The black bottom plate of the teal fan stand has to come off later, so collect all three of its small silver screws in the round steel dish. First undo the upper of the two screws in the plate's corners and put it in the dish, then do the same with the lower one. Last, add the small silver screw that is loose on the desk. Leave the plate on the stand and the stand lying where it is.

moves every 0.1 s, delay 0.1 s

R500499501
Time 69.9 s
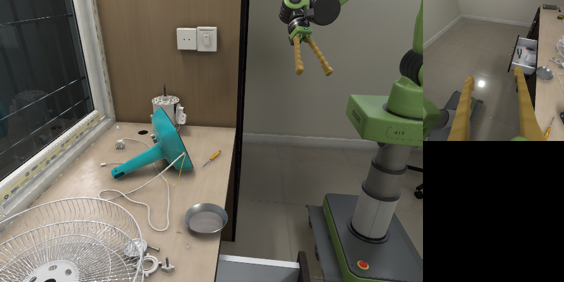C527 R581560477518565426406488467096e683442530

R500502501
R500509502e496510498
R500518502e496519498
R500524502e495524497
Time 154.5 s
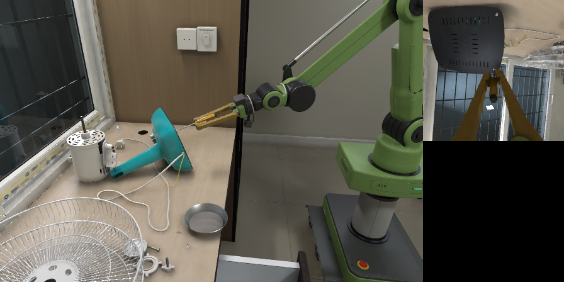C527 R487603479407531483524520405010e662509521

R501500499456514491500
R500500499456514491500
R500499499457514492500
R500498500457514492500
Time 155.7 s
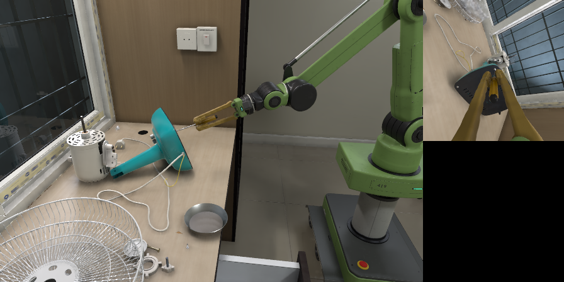C527 R487602477407532482465409523010e662509520

R499497503454515491500
R499498504454515491500
R499498504468511493500
R500498502487505497500
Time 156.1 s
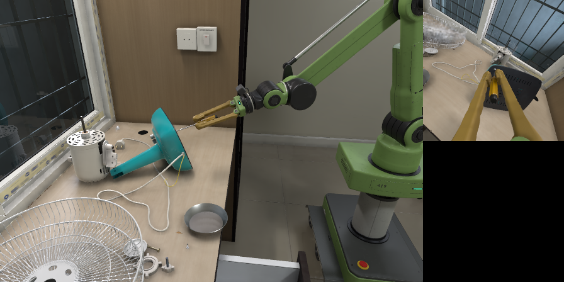C527 R487601477407531482468450580010e662509521

R500499502
hold
hold
hold
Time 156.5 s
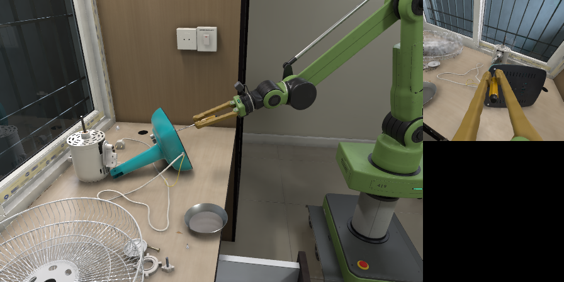C527 R487601477407531483471460587010e663509521

R498500502
R497501502
R497501502
R498500502
R498500502
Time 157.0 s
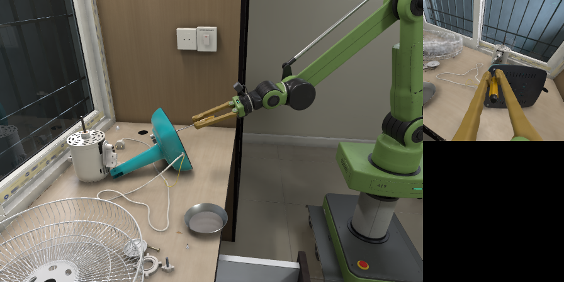C527 R486601477406531483471460587010e662509520

hold
R498501501
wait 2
R499501500518493503500
R499502499537487507500
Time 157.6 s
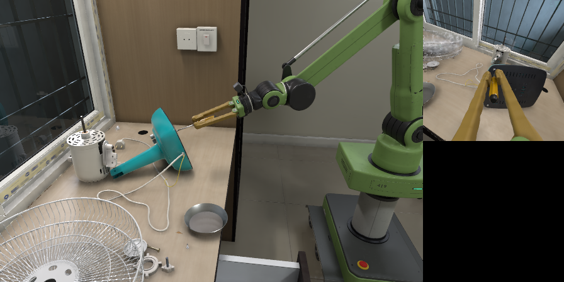C527 R486601477406531483471460587010e662509520

R499503500545484508500
R499503500547484509500
R499503501546484509500
R499503501546484508500
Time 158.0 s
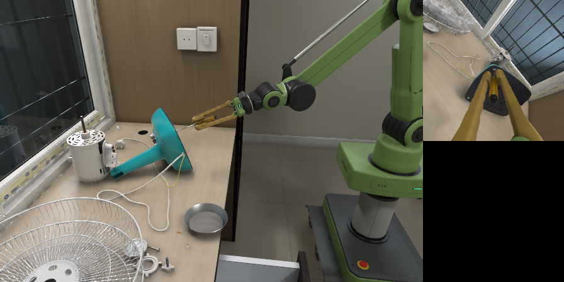C527 R486602477407531483465417542010e661509520

R499503502545484508500
R499503503545485509500
R499503504545485509500
R498503503534488506500
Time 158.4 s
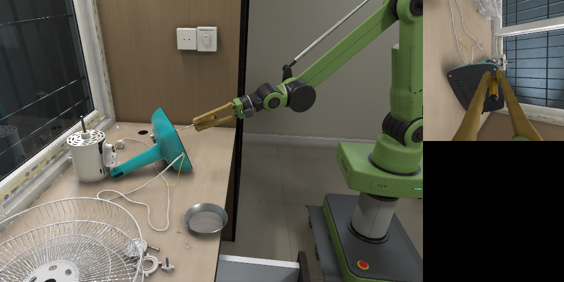C527 R487603477406531483474407475010e661509520

R498501502516494502500
hold
R498501501501500500500
hold
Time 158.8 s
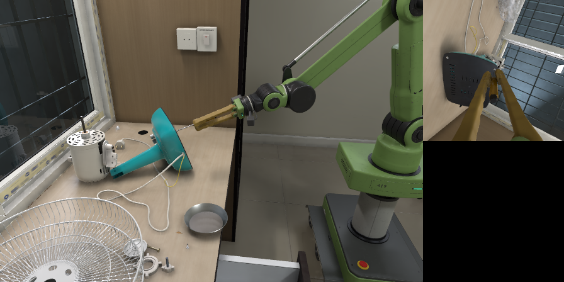C527 R487604477407531482483418446010e661509520

hold
R498500502504498500500
R498501503519493503500
R498502504535488506500
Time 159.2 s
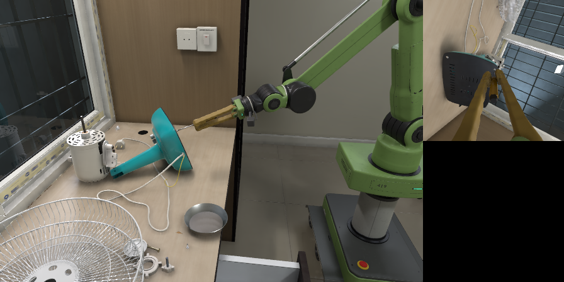C527 R487604477406531483484419444010e661509520

R498502504543486508500
R498501505545485508500
R497500505546485508500
R497500505545485508500
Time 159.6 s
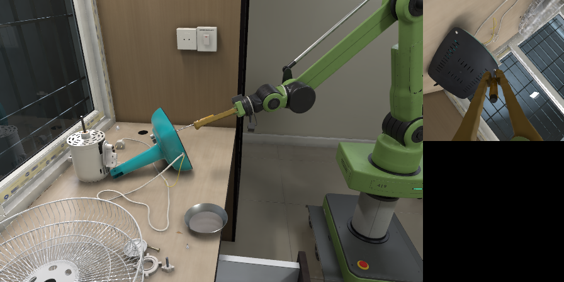C527 R487604478407531482505461408010e661509521

R497500504546485509500
R497499504546485509500
R497499504546485508500
R497498504545484508500
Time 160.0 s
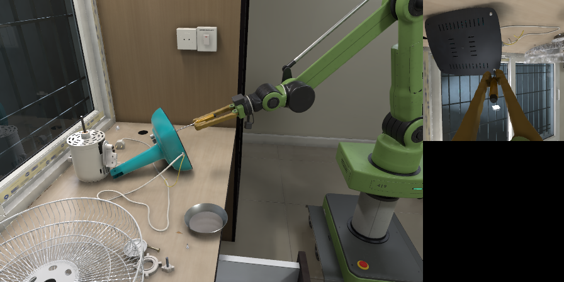C527 R487604479406531483526527407010e661509521

R497498504545484509500
R497498503546484509500
R497497502546485509500
R497497502545485509500
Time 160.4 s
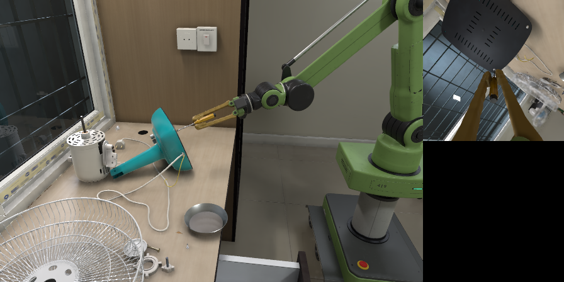C527 R486603480407531482536579451010e661509521

R497497501546484509500
R497497501547484510500
R497498500548484510500
R497498500548484510500
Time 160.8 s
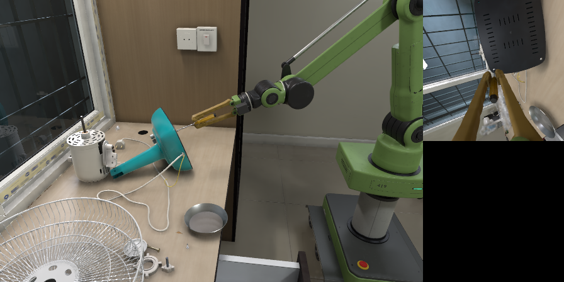C527 R486602480407532483529594519010e662509521

R498498499547483509500
R498498499547483509500
R498499499547484510500
R498500498547484510500
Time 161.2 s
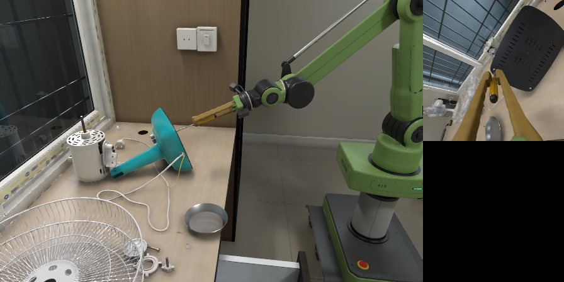C527 R486601479407532482506561579010e662509521

R498500498539486508500
R498500500521492504500
hold
hold
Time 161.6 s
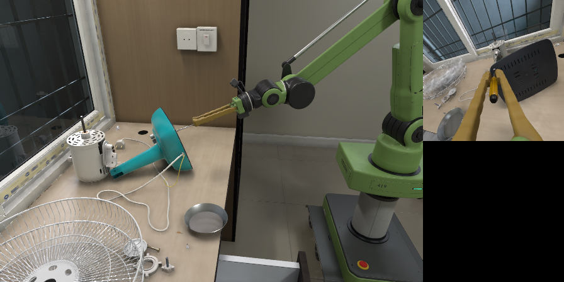C527 R486601478407531483486513598010e662509521

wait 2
R501499501
R503499502498501500500
R503499503481506497500
R501499504463512493500
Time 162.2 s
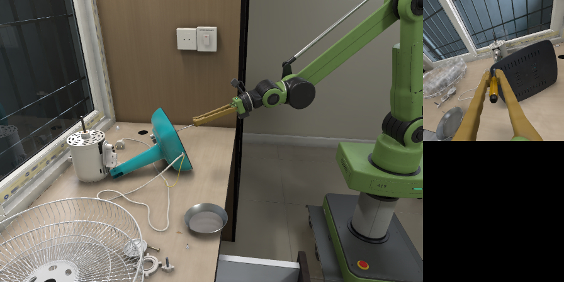C527 R486601478407531483486514598010e663509521

R500500505454515491500
R500500505453515490500
R500501505453515490500
R500501505454516490500
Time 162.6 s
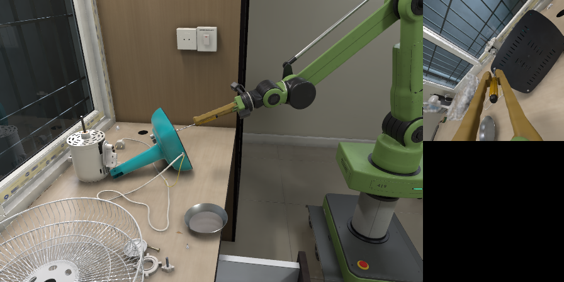C527 R487601479407531482509568573010e663509521

R500502504454516491500
R500502504454515491500
R500502504454515491500
R501502503455515491500
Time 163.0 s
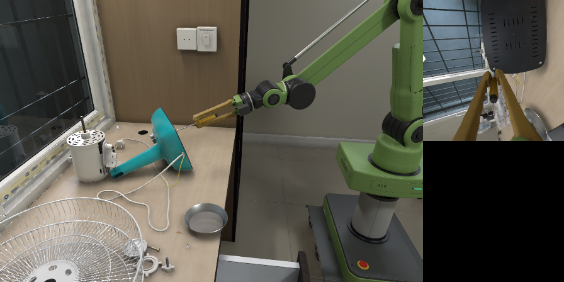C527 R487602480407531482530595510010e663509521

R501502502455515491500
R501502502455515491500
R501502501455515491500
R501502501455515491500
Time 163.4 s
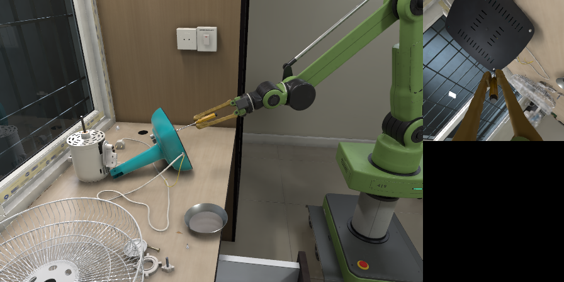C527 R487603480407531483535575444010e662509521

R501502501454515491500
R500501500454515491500
R500500499456514491500
R501500499456514491500
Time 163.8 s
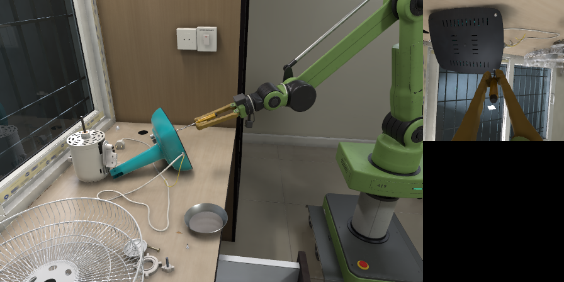C527 R488603479407531483524518405010e662509521

R501500499456514492500
R500500499457514492500
R500499499456514491500
R500498500455515491500
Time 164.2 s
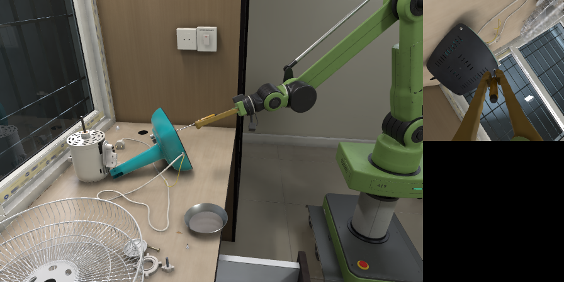C527 R488604478407531482502456410010e662509521

R500498500455515491500
R500498500455515491500
R500498500455515491500
R499497500454515491500
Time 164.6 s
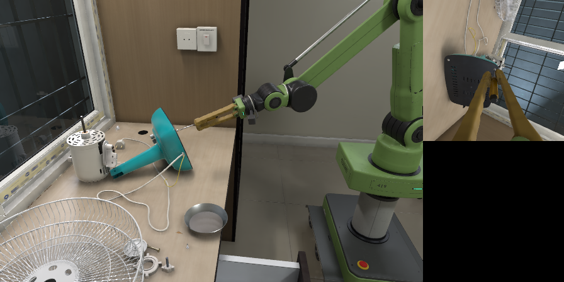C527 R488603477407531482478412458010e662509521

R499497501454515491500
R499497502455515491500
R499497502455515491500
R499497502455515492500
